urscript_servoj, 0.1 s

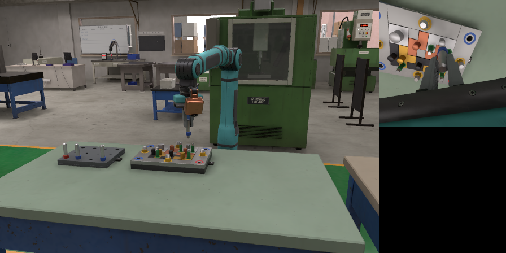R joints 3 -8 103 0 84 -40, 580 -26 1002, 0 0 -100, -61 79 0, 16. Camera 1772 459 1331, -90 -36 -26, -37 93 -1
servoj([0.0474, -0.1310, 1.7988, -0.0048, 1.4720, -0.6998])
rq_move(218)

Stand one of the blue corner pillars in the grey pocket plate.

servoj([-0.0430, -0.1751, 1.8726, 0.0016, 1.4444, -0.6095])
rq_move(226)
